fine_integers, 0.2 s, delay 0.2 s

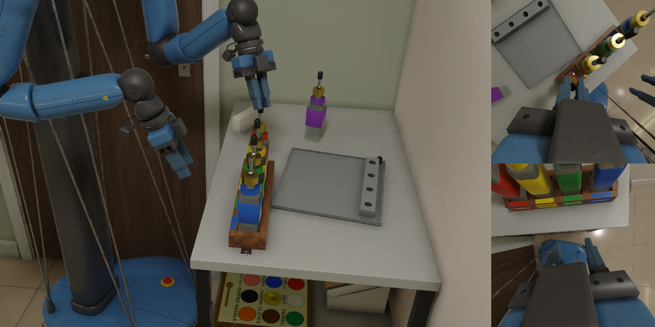R 310 -131 130, 40 14 -90, 32 -95 0, 45. L 435 55 229, 34 -27 -90, -63 -78 0, 14. Base. Camera 770 -1067 807, -26 80 -54, 94 33 2
31015,-13118,12991,-29589,-4901,-6622,4484,43513,5536,22921,27598,-9824,6266,1385,0,0,0

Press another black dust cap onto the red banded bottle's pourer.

31107,-13123,12944,-29591,-4901,-6606,4485,43723,5350,21365,27623,-9828,6136,592,22,-16,-4
